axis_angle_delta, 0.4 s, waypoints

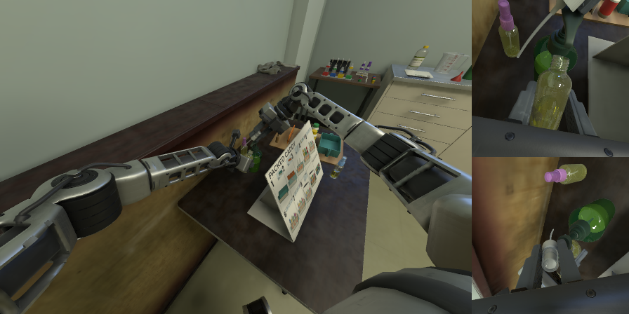R 581 -266 185, 23 60 -77, -27 -71 -64, 21. L 544 -220 90, 39 -62 -68, -83 -55 3, 38. Base. Head -19 41. Camera 120 -27 527, 71 -25 -66, -33 -95 0

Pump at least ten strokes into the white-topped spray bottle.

right position: 0.0 -0.2 -3.2; rotation: 0.72 -0.63 0.29 0.1; gripper: 0.0
left position: 0.0 0.0 0.0; gripper: 0.0
base: 0.0 0.0 0.0
